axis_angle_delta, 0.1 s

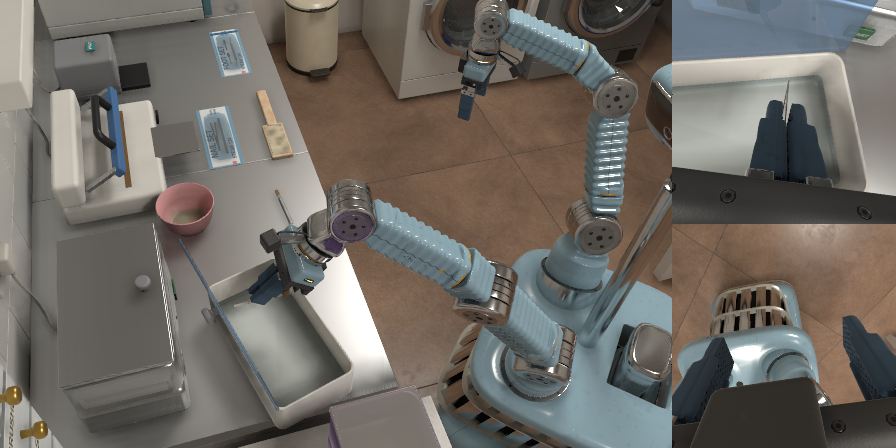R 425 -202 922, 0 0 -100, 0 -100 0, 94. L 524 549 1008, 49 43 -76, 69 -72 3, 6. Camera 140 1034 1891, 30 -58 -76, -88 -48 2

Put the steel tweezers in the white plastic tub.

right position: 0.0 0.0 0.0; rotation: 0.58 -0.81 0.01 0.1
left position: -0.2 0.1 -0.5; rotation: -0.39 0.74 0.55 0.9; gripper: 0.0
